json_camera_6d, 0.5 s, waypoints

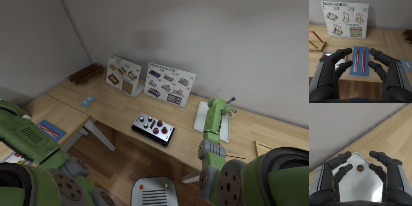R 581 44 808, 77 15 63, 36 71 -61, 42, tips 19 -29 146, 18 29 147, -18 29 147, -18 -29 147. L -700 71 497, -76 14 64, 38 -71 60, 40, tips 18 28 147, 18 -28 147, -18 -28 147, -18 28 147. Base. Camera 738, 0 -65 -76
{"right": {"position": [0.581, 0.044, 0.808], "rotation": [0.534, -0.689, -0.490, 0.358, 0.709, -0.607], "gripper": 0.042, "thumb": [0.019, -0.029, 0.146], "index": [0.018, 0.029, 0.147], "middle": [-0.018, 0.029, 0.147], "ring": [-0.018, -0.029, 0.147]}, "left": {"position": [-0.700, 0.071, 0.497], "rotation": [-0.533, -0.695, -0.482, 0.379, -0.705, 0.599], "gripper": 0.040, "thumb": [0.018, 0.028, 0.147], "index": [0.018, -0.028, 0.147], "middle": [-0.018, -0.028, 0.147], "ring": [-0.018, 0.028, 0.147]}, "base": [0.000, 0.000, 0.000]}

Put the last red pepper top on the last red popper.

{"right": {"position": [0.598, 0.053, 0.828], "rotation": [0.538, -0.680, -0.498, 0.338, 0.715, -0.612], "gripper": 0.042, "thumb": [0.019, -0.029, 0.146], "index": [0.018, 0.029, 0.146], "middle": [-0.018, 0.028, 0.146], "ring": [-0.018, -0.029, 0.147]}, "left": {"position": [-0.700, 0.071, 0.496], "rotation": [-0.533, -0.695, -0.482, 0.378, -0.706, 0.599], "gripper": 0.040, "thumb": [0.018, 0.028, 0.147], "index": [0.018, -0.028, 0.147], "middle": [-0.018, -0.028, 0.147], "ring": [-0.018, 0.028, 0.147]}, "base": [0.000, 0.000, 0.000]}
